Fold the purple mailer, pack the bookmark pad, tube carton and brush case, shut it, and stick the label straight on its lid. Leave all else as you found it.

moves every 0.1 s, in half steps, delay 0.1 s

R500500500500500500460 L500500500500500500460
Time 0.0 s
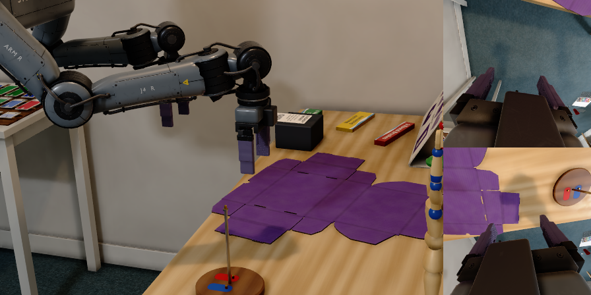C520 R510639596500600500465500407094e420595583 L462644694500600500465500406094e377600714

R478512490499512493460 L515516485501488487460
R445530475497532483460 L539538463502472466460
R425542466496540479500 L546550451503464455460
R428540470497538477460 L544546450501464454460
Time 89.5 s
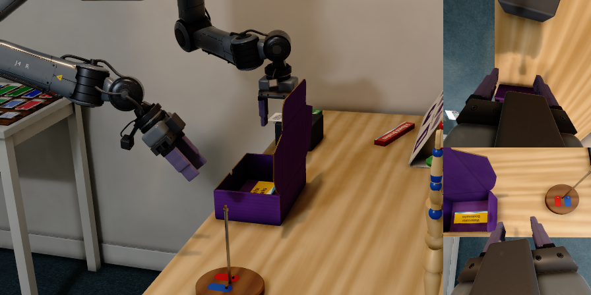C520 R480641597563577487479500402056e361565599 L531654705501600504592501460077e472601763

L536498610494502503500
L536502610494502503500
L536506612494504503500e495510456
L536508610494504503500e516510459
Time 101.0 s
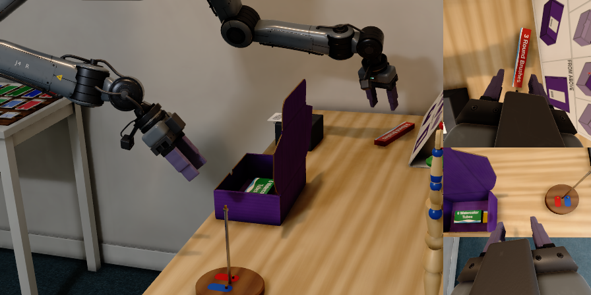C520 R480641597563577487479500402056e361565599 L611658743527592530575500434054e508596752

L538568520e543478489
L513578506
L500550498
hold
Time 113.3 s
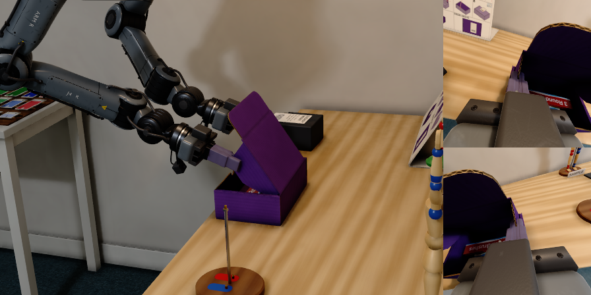C520 R501650622588531463460504408002e379586631 L520650672591531471471496404002e427589751

R485536506488500465500 L485532506488500465500
R486536504488500465500 L489534506486500466500
R490534504489500467500 L490532504487500468500
R494522501493500481500 L494520501493498481500
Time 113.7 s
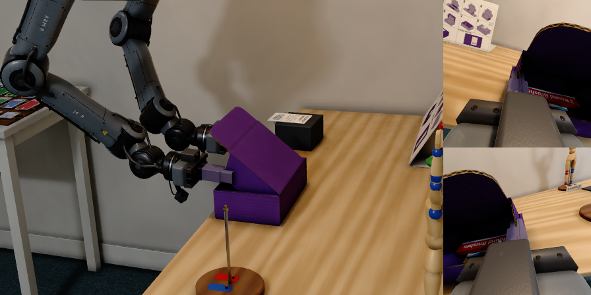C520 R498657624592502462462505408002e386591634 L516657674595503469469494405002e431593743

R498508500499500494500
L500500500500500500500
hold
hold
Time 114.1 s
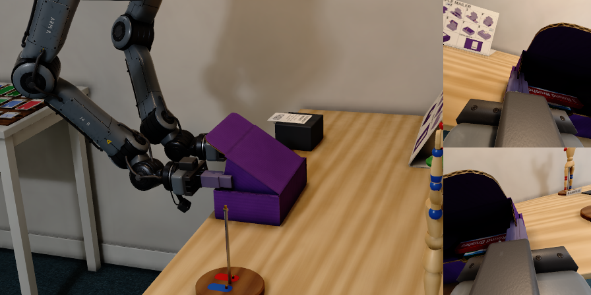C520 R497659624592496462462505408002e392594637 L516659674595496469469494405002e433595737

hold
hold
R498502500502498500512
hold
hold
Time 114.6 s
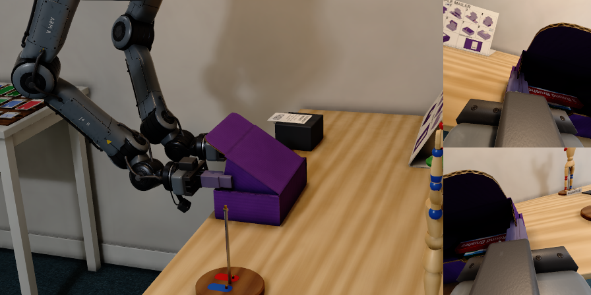C520 R497659624592496462462506408002e391594637 L516659674595496469469494405002e434595738

hold
R502500500500500500500
hold
R483496505498500502540
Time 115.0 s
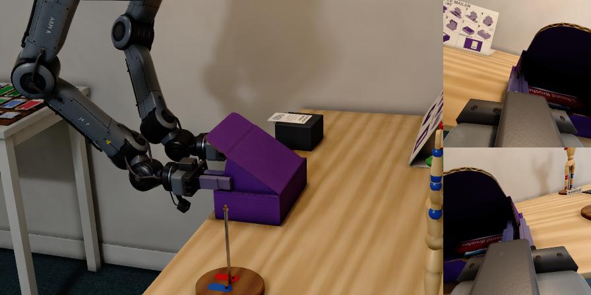C520 R497659624592496462462506408014e391594637 L516659674595497469469494405002e433595738

R449492512493498505540
R426482508480492511530 L498500500
R424462494461484520500
R426448479450478526500
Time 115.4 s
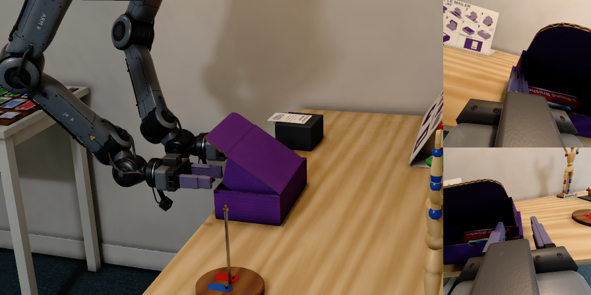C520 R486656625594499466466493406058e384590634 L516659674595497469469495405002e433595738

R426446477446478527500
R434448482446478527500
R448450490446478529500
R470454501450478528500
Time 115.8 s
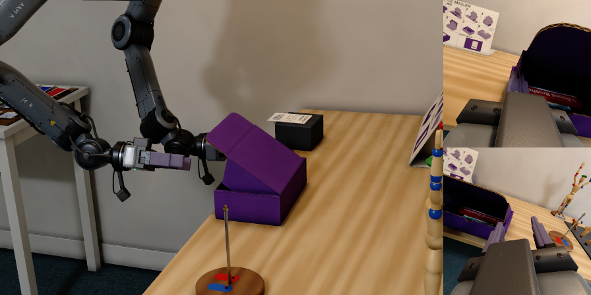C520 R471645621598509481488450414058e367576611 L516659674595497469469494405002e433595738

R491458518456476529500
R518460538465476532500
R543464554471476535500
R564468569475474536500
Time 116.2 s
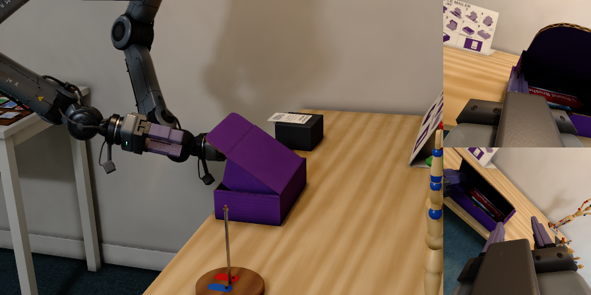C520 R471635627595529493518427434058e363565593 L516659674595497469469494405002e433595738

R575470575475474536500
R577472577475474536500
R577472577475474536500
R572474572475476534500
